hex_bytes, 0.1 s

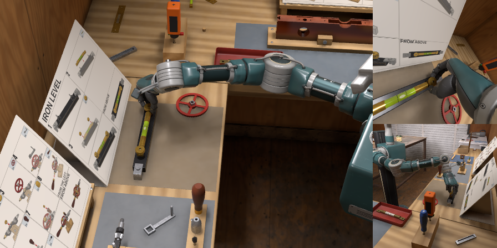R -135 1364 1330, -1 100 0, -57 -1 82, 21, tips 14 27 125, 24 64 125, 6 63 125, -10 41 57, -22 40 52. Base. Camera 1426, -1 74 68, 100 1 0

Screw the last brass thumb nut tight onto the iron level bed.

8038047FE80080755AC107FA7F28017FC810801800812802800800800800800800800800800
